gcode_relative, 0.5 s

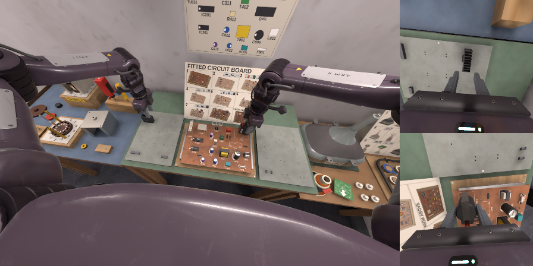R 514 -164 103, 0 0 -100, -100 -1 0, 45. L 542 348 84, 0 -1 -100, 100 2 0, 36. Base. Camera 125 11 636, 51 8 -86, 15 -99 0

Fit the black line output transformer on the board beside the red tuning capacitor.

T1 G91 G1 X-1.2 Y13.5 Z-4.4 A0.0 B0.0 C0.0 S34.9
T2 G91 G1 X0.7 Y25.9 Z-9.3 A0.2 B0.2 C0.4 S35.8
